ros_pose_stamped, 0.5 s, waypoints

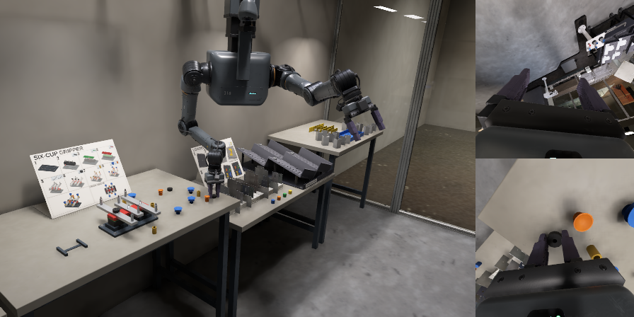R 204 -147 867, 0 0 -100, 15 -99 0, 29. L 807 307 1357, 43 37 -83, -9 93 36, 94. Base. Camera 1965 -464 1658, -92 23 -31, 22 97 5
right_pose: {position: {x: 0.2043, y: -0.1471, z: 0.8669}, orientation: {x: -0.997, y: -0.076, z: 0.001, w: 0.001}}
right_gripper: {position: 0.0289}
left_pose: {position: {x: 0.8072, y: 0.3072, z: 1.3572}, orientation: {x: -0.001, y: 0.956, z: 0.191, w: 0.225}}
left_gripper: {position: 0.0940}
base: {forward: 0.0000, left: 0.0000, turn_left: 0.000}

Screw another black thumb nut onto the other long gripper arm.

right_pose: {position: {x: 0.2164, y: -0.1702, z: 0.9134}, orientation: {x: -0.993, y: -0.114, z: 0.000, w: 0.001}}
right_gripper: {position: 0.0004}
base: {forward: -0.0001, left: 0.0000, turn_left: 0.000}
